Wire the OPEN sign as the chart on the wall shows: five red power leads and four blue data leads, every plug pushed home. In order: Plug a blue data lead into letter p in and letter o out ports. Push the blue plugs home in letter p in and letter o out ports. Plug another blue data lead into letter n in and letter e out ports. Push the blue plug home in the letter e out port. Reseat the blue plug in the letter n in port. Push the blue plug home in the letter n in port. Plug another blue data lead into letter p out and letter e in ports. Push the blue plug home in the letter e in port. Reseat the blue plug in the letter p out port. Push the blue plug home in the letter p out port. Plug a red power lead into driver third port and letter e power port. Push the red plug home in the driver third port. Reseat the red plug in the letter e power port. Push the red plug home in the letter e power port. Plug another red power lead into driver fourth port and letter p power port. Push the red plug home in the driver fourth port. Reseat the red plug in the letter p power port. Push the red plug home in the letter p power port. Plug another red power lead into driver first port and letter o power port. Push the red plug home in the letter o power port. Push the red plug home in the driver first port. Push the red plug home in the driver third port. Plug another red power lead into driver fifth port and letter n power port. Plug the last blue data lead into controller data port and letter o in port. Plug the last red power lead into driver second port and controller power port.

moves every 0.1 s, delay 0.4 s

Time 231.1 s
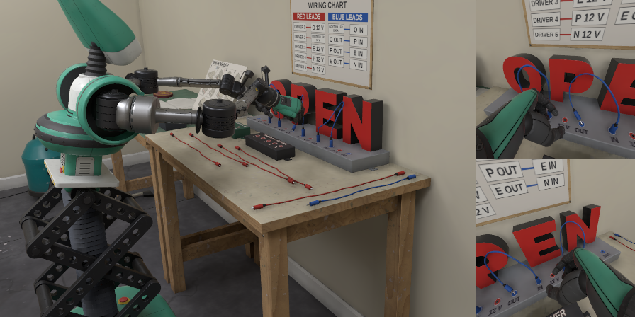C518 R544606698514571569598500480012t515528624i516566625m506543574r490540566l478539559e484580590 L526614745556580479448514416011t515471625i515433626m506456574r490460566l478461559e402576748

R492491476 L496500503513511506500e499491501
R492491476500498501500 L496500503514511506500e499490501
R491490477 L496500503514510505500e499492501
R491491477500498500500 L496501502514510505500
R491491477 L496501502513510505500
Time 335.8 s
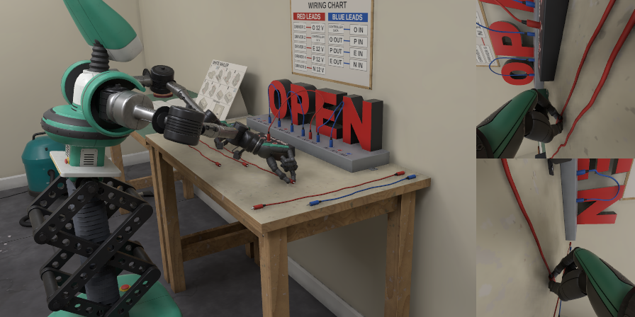C518 R534640624538570440587496550000t514537624i516558626m507543570r490540562l479539556e463578567 L473640731467570563414505449000t514464624i516442626m506456570r490460562l479461556e418575750

Rm500500497l500501498
R499500500501500501500m500500497r499501498 L499501500499500500500
R499491501504501501500 L499492500497498497500m500499498r499499499l500499499
R499479502507502501500 L500480500496496494500e496489507
R497467505511504502500t502511497i501489496m500501499r500502499l500501499 L500467500495494490500t502488496i502514495m500499498r499499499l500499499e494483510
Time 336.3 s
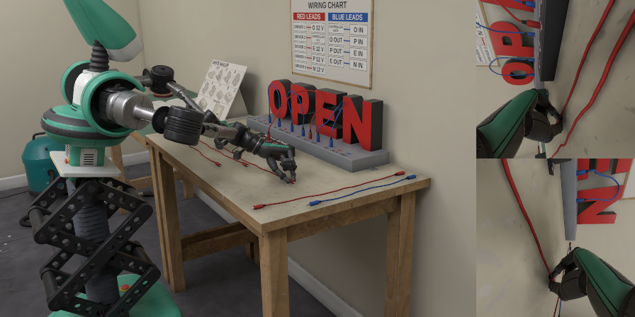C518 R534640624538570440587495550000t514537624i516558626m507544566r491541558l479540553e463578567 L473640731467570563414505449000t514464624i516442626m506456566r490459558l479460553e418575750

R495462508515505503500t502507498i501492498 L500461499493492487500t502492498i502510497r500498499e493478510
R494462510516505503500m500501501r500501501l500501500 L501463500492491486500t501493498i501508498m500501500r500499500e493471507
R495464512516505502500l500500501 L502465500493491486500m500501501l500500501e493467504
R495468513515505502500 L502468500493491486500m500501502r500500501e492469503
R494470514515505503500 L503470500493491486500r500500501l501501501e491470502
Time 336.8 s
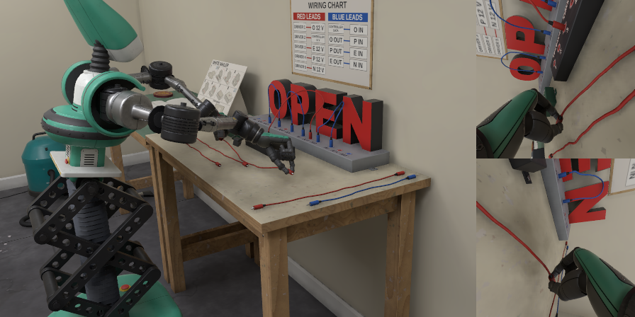C518 R533631626534579449589491545000t514536625i516558626m507544563r490542556l478541551e461576565 L473630731472578556419511443000t514464624i516443626m506455563r490458556l478458551e416571753

R493470515516505503500 L504471500492491486500e491477503
R493472515516505503500 L504472500492491487500
R493474516516505503500 L506474501493491487500
R494475517516505502500 L507475501493491486500
R494476518515505502500e503493503 L508476501493491486500
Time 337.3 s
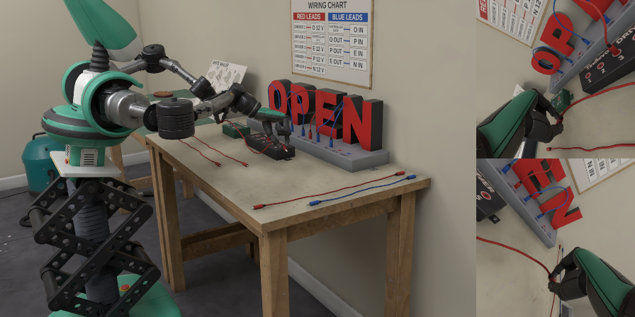C518 R530613634527592472593483533000t514536625i516558626m507545564r490543557l478541552e458572562 L475613730487591540434522428000t514465625i516442626m506456565r490457557l478459552e411555756

R493477519515505503500 L509477502493491486500
R494479520516505503500 L510479503493491486500
R494481521516505502500 L512481504493491486500
R495481521516505502500 L515482504493491485500
R495483522516505502500 L516484505493492485500e498497501
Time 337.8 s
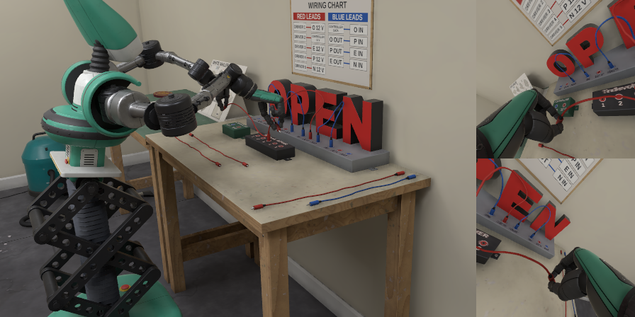C518 R526599645521598498596479518000t514536625i516558626m507545564r490543557l478541552e459570563 L480599730506596526454526415000t514465625i516442626m506456565r490458557l479459552e408551758

R495485523516505503500 L517485506493492486500
R495486525516505503500e507496509 L520486506492491486500
R496488526516505502500e507495510 L523489507492491485500
R496492527516504502500 L525492508493492485500i502510497
R497495528516504502500 L528495510493492486500t501490497i502511496
